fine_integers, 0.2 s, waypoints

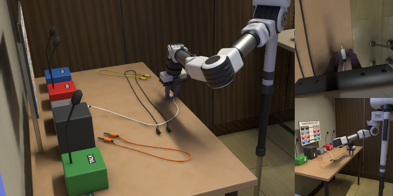R 551 -243 14, 3 -24 -97, -99 -12 0, 30. Base. Camera 1085 1226 703, -25 -88 -41, -95 30 -5
55118,-24350,1417,22201,-19592,2728,2962,0,0,0

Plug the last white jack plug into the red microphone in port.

55198,-24374,1318,22215,-19594,2708,0,3,-1,0
